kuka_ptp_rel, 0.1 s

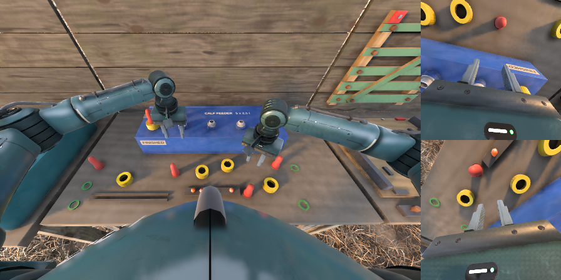R joints 69 45 -78 115 75 -93 99, 397 -160 128, 0 0 -100, 51 86 0, 30. L joints 78 33 -80 92 79 -94 58, 496 140 158, 1 1 -100, -1 100 1, 51. Torso joints 429. Base. Head 0 48. Camera 108 0 555, 67 0 -74, 0 -100 0

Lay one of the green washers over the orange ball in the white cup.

R: PTP_REL {A1 -0.51, A2 -1.86, A3 -0.38, A4 0.00, A5 -0.89, A6 -0.22, A7 4.19}
L: PTP_REL {A1 -0.86, A2 4.21, A3 -0.27, A4 3.57, A5 -0.06, A6 0.96, A7 -0.52}
